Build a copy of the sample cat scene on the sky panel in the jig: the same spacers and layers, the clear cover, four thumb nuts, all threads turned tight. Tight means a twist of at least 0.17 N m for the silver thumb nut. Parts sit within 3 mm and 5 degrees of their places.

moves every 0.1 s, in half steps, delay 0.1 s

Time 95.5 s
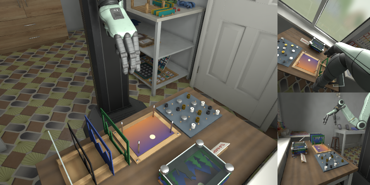C538 R490571388500600500547500412115t519487648i527625649m505626650r484626645e473573475

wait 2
Ri501500500m501500500r500488501
Ri502500500m502500500r500451492
Ri503500500m502500500r502430465
Rm502500500r503441438
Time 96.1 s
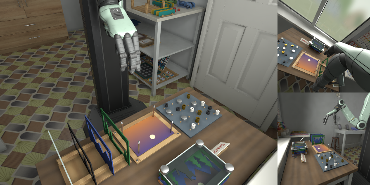C538 R490571388500600500547500412115t519487648i529625649m507626650r483591643e473573475

Rr503473445
Rr501495471
Rr500500491
Rr500500498
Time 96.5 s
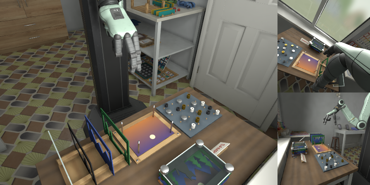C538 R490571388500600500547500412115t519487647i530625649m508626650r486548581e473573475

B500500502
B500500509
B500500518
B500500526
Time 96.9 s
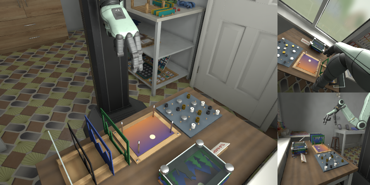C538 R492572389500600500549500413115t519487647i530625649m508626650r486548580e474573476

R502500500 B500500534
B500500541
R502500501 B500500547
B500500553
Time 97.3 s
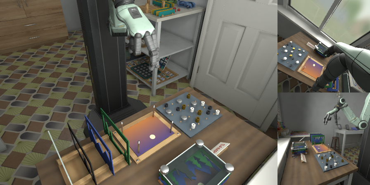C538 R505572393500600500558500419115t519487647i530625649m508626650r486548580e477573477

B500500558
B500500561
B500500563
B500500564
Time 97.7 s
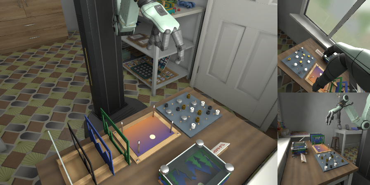C538 R526572402500600500572500430115t519487647i530625649m508626650r486548580e483573479

B500500564
B500500564
B500500562
B500500558
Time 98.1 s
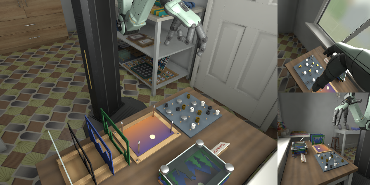C538 R546572416500600500584500446115t519487647i530625649m508626650r486548580e488573483

B500500553
B500500548
B500500542
B500500534
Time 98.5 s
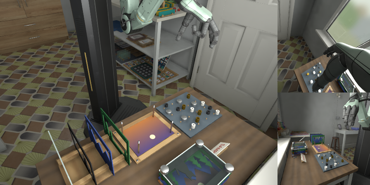C538 R559572430500600500592500460115t519487647i530625649m508626650r486548580e492573488

B500500527
B500500519
R499500498 B500500510
B497500503
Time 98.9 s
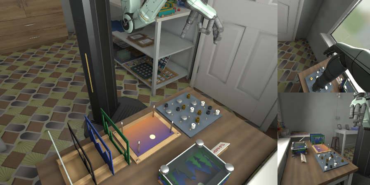C538 R565572438500600500594500467115t519487647i530625649m508626650r486548580e494573490

B488500500
B475500500
B463500500
B454500500
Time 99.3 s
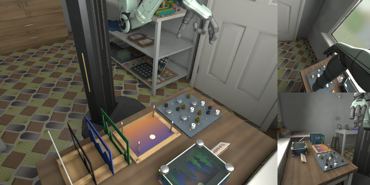C538 R559572440499600500595501468115t519487647i530625649m508626650r486548580e489573492

R494496502 B451500500
B452500500
B458500500
B468500500
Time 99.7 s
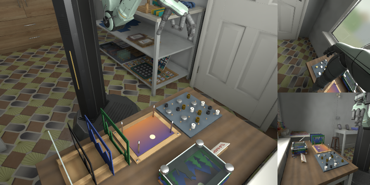C538 R538571447500600500595500468115t519487647i530625649m508626650r486548580e469573499

B481500501
B494500499
B500500493
B501500484
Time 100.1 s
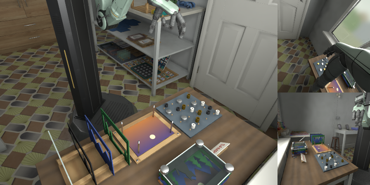C538 R531571449500600500594500467115t519487647i530625649m508626650r486548580e460573502

B500500474
R494498499 B500500465
B500500457
B500500450
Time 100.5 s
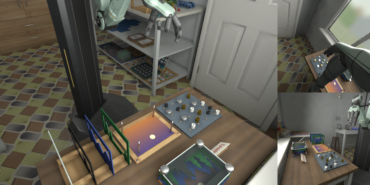C538 R524571440500600500591500459115t519487647i530625649m508626650r486548580e459573500

B500500445
B500500441
R497498500 B500500438
B500500437
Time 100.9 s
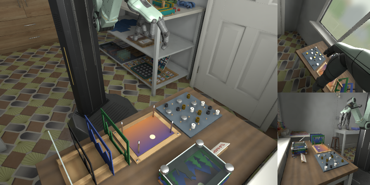C538 R509572425500600500583500444115t519487647i530625649m508626650r486548580e455573495

B500500437
B500500438
B500500441
B500500445
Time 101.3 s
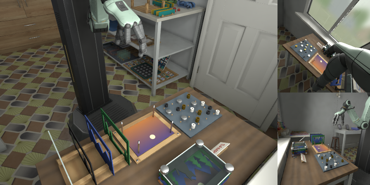C538 R489571412500600500570500429115t519487647i530625649m508626650r486548580e450573491

B500500451
B500500458
B500500466
R502500501 B500500475
